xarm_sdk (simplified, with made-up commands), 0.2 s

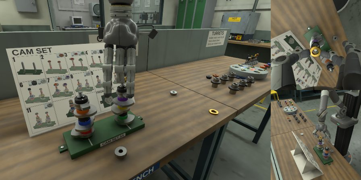R 561 235 190, -2 0 -100, -72 70 1, 29, tips 0 -29 158, 30 95 177, 0 24 160, -30 95 176. Camera 206 516 362, 65 -63 -43, -68 -73 3
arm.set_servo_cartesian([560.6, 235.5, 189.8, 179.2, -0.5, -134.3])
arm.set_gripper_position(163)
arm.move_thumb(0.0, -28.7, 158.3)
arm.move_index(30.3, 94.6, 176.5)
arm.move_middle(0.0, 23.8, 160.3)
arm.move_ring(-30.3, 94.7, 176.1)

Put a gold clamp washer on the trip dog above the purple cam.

arm.set_servo_cartesian([560.6, 235.7, 181.1, 179.5, -0.8, -134.3])
arm.set_gripper_position(81)
arm.move_thumb(0.0, -21.0, 155.1)
arm.move_index(30.3, 94.8, 176.1)
arm.move_middle(0.0, 12.4, 155.1)
arm.move_ring(-30.3, 94.5, 176.1)
